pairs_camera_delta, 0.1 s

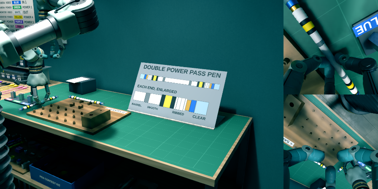R -361 -144 1070, 0 95 30, -93 -11 36, 24, tips 0 -20 133, 17 10 133, -17 10 132. L -500 37 1324, 2 95 31, -85 -15 51, 5, tips 0 16 147, 5 -6 143, -6 -6 143. Base. Camera 446, 0 -96 -29

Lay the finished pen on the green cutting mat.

R: position x=+0 y=+0 z=+0 rotation rx=+0.0 ry=+0.0 rz=+0.0 grip=-1 thumb thumb_x=+0 thumb_y=+0 thumb_z=+0 index index_x=+0 index_y=+0 index_z=+0 middle middle_x=+0 middle_y=+0 middle_z=+0 | L: position x=-4 y=+8 z=+5 rotation rx=-0.7 ry=-0.6 rz=+0.8 grip=-5 thumb thumb_x=+0 thumb_y=-20 thumb_z=-11 index index_x=-14 index_y=+12 index_z=-11 middle middle_x=+15 middle_y=+11 middle_z=-11 | base forward=+0 left=+0 turn_left=+0.0
